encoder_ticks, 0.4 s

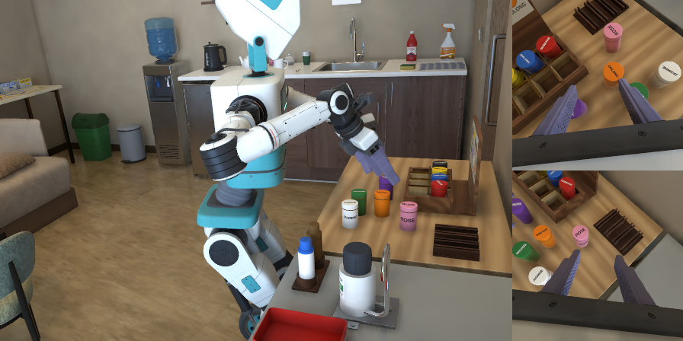R joints 91 93 -75 132 -89 68 17, 425 -313 1007, 53 24 -82, 42 -91 0, 60. L joints 63 18 -64 120 -130 90 39, 431 -62 938, 39 -43 -82, -74 -68 0, 73. Torso joints 324. Base. Camera 262 -1449 1459, -14 93 -35, 99 12 -8
3081,3103,1196,3555,1034,2819,2242,60,2765,2251,1323,3412,574,3072,2493,73,324,0,0,2048

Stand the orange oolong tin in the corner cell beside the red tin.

3107,3291,1187,3559,1121,2823,2099,60,2741,2193,1268,3372,517,3034,2493,73,323,0,0,2048
